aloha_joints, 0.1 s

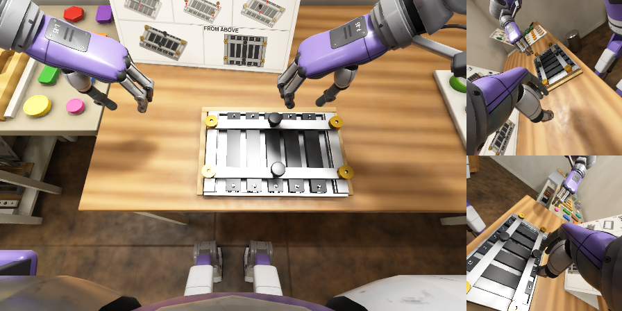R joints 106 68 -87 129 104 -56 -31, 359 -129 122, 0 0 -100, 8 100 0, 36, tips 15 21 125, 24 72 126, 7 73 126, -10 40 66. L joints 127 78 -109 128 115 -55 -46, 348 184 127, 0 0 -100, -6 100 0, 36, tips 15 -21 125, 24 -72 125, 6 -72 126, -10 -40 66. Torso joints 455. Base. Head 0 69. Camera 132 0 434, 36 0 -93, 0 -100 0
[2.221, 1.353, -1.908, 2.238, 2.002, -0.963, -0.799, 0.38, 0.015, -0.021, 0.125, 0.024, -0.072, 0.125, 0.006, -0.072, 0.126, -0.010, -0.040, 0.066, 1.851, 1.192, -1.515, 2.251, 1.807, -0.973, -0.535, 0.38, 0.015, 0.021, 0.125, 0.024, 0.072, 0.126, 0.007, 0.073, 0.126, -0.010, 0.040, 0.066, 0.455, 0.000, 0.000, 0.000, -0.001, 1.200]

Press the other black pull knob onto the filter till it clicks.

[2.221, 1.352, -1.908, 2.238, 2.001, -0.963, -0.799, 0.38, 0.015, -0.021, 0.125, 0.024, -0.072, 0.125, 0.006, -0.072, 0.126, -0.010, -0.040, 0.066, 1.830, 1.329, -1.476, 2.222, 1.923, -1.038, -0.718, 0.38, 0.015, 0.021, 0.125, 0.024, 0.073, 0.126, 0.007, 0.073, 0.126, -0.010, 0.041, 0.066, 0.455, 0.000, 0.000, 0.000, -0.001, 1.200]
